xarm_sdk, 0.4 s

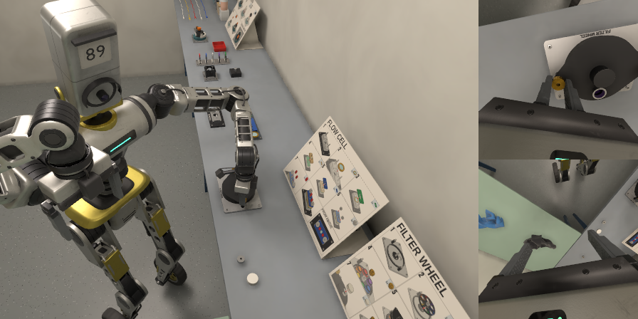R 327 -236 1313, 0 0 -100, 0 100 0, 110. L 372 258 902, 0 0 -100, -38 93 0, 24. Base. Camera 769 -427 1833, -38 62 -68, 84 55 3
right.set_servo_cartesian([327.1, -236.1, 1312.8, 179.9, -0.1, -180.0])
right.set_gripper_position(850)
left.set_servo_cartesian([372.3, 258.2, 901.5, 179.8, 0.1, -157.8])
left.set_gripper_position(184)
base.move(0.0, 0.0, 0.0)

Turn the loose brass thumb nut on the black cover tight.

left.set_servo_cartesian([371.6, 258.9, 901.5, 179.9, -0.1, -205.6])
left.set_gripper_position(0)
base.move(0.0, 0.1, 0.0)
